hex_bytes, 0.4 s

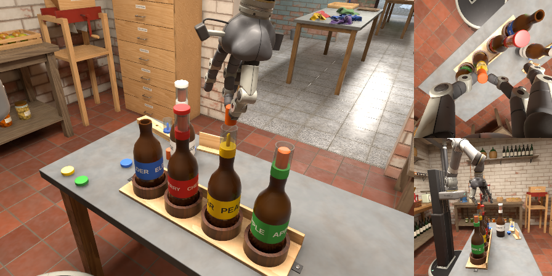R 60 250 552, -14 99 3, -21 -6 98, 20, tips 0 -23 175, 30 95 176, 0 20 178, -30 95 176. Camera 612, 2 52 85, 100 -3 0

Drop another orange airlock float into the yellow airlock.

7F081A949800800800F83800800800800800800800800800800800800
